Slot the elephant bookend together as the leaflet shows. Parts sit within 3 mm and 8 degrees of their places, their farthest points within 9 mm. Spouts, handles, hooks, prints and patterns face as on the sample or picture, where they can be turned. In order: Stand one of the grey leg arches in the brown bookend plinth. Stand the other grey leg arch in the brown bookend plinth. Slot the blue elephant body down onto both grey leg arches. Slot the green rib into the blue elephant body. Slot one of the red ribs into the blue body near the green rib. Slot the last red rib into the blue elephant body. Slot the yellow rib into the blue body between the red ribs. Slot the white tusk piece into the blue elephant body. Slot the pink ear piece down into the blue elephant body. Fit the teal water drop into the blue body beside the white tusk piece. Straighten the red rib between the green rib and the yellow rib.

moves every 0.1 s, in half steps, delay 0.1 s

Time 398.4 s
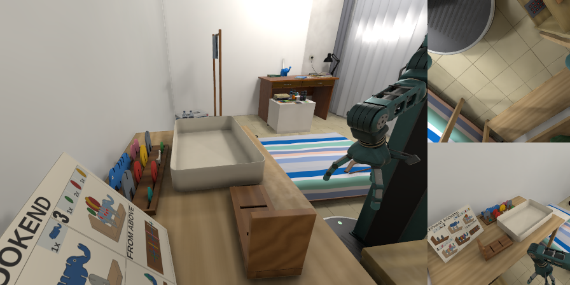C525 R609597370500600500409500458148t500416653i573542653m427542653e648512388

hold
R494498494498496501500t500506500i495497500m505497500
R485492484497488503500t500512500i490494500m510494500
R474486468493476504500i490494500m510494500
R460478452490464507500t500509500i491495500m509495500
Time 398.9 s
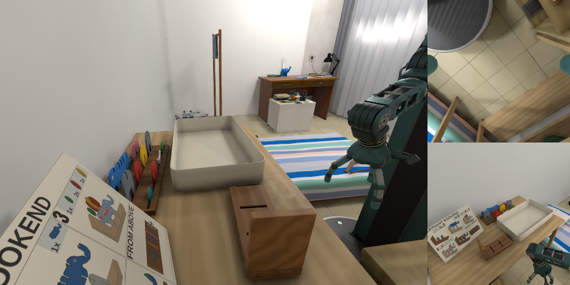C525 R606595367498600497413497450131t500426653i564537653m436537653e646512387

R453472437486452509500t500506500i491495500m509495500
R450464425486446509500t500505500i491495500m509495500
R455458420488442510500t500505500i491495500m509495500
R458456417488440510500t500507500i491495500m509495500
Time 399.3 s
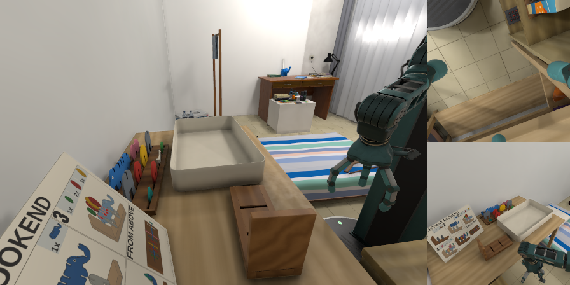C525 R596588351495599486439486422111t500433653i554531653m446531653e641509380

R466454416490440507500t500508500i491495500m510495500
R472450416492440507500t500508500i490494500m510494500
R479448417494438506500t500508500i490494500m510494500
R483446417496438507500t500508500i490494500m510494500
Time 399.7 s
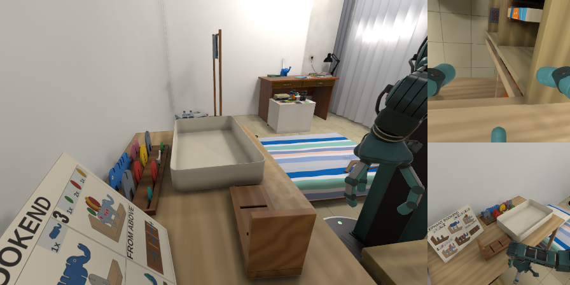C525 R590577333498598478480479404087t500443653i543525653m457525653e636505371

R490444419498440507500t500508500i490494500m510494500
R494440420498440507500t500508500i489494500m511494500
R499438423500438506500t500511500i489494500m511494500
R502436424504438507500t500512500i495497500m505497500
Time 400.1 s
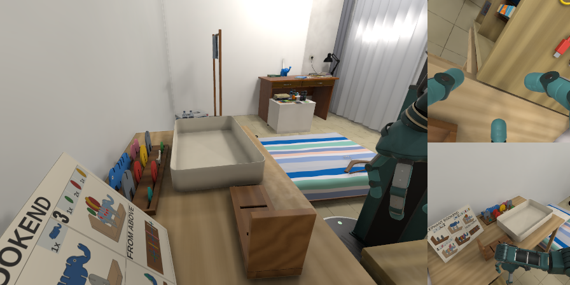C525 R588565316504598478526478406062t500453653i531518653m469518653e635500361

R507434427507440508500t500512500i495497500m505497500
R511432428509440508500t500512500
R514430431511440507500t500506498i490494497m510494497
R517426434511440509500t500502500i499499500m501500500
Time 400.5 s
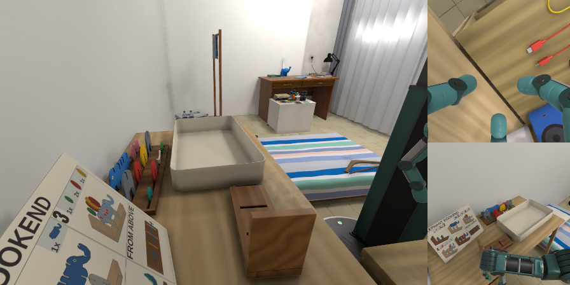C525 R590550301506599487565486426044t500467653i525515653m475515653e635494350

R520428442512446511500t500504499i497498499m503498499
R520432448514452510500t500502501i504502501m496502501
R515444460511462509500t500502500
R512460471508472506500
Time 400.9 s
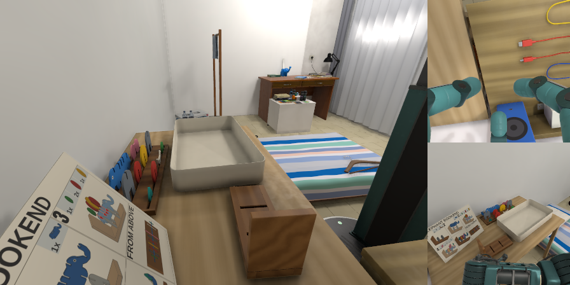C525 R594536290501600498588498453042t500470652i525514652m475514652e638488341

R508478485505484503500
hold
R500498500500498500500
R498500501
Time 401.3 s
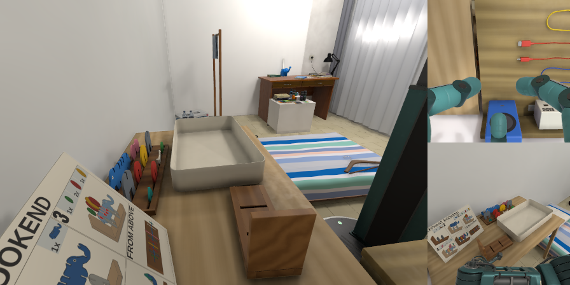C525 R595533288500600500591500460043t500470652i526515652m474515652e639487339

hold
B500500496
B500500485
B500500470
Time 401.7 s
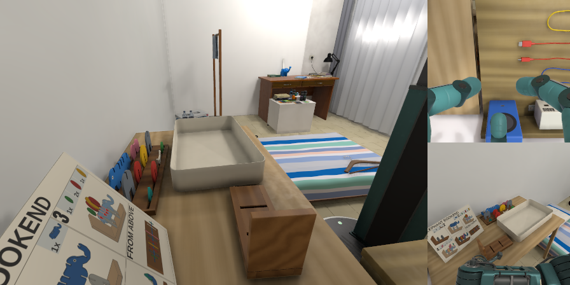C525 R593533289500600500591500458043t500470652i526515652m474515652e638487340

R497500503 B500500455
B500500443
B500500434
R499500502 B500500429
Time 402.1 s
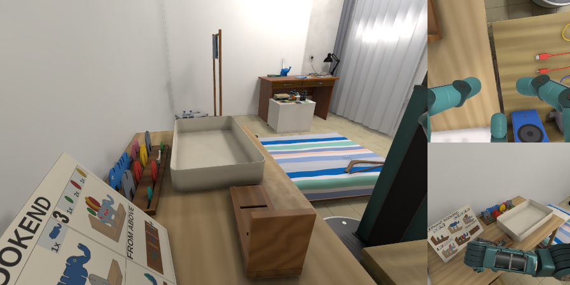C525 R573533308500600500582500442043t500470652i526515652m474515652e628487348

B500500426
B500500427
B500500432
B500500440
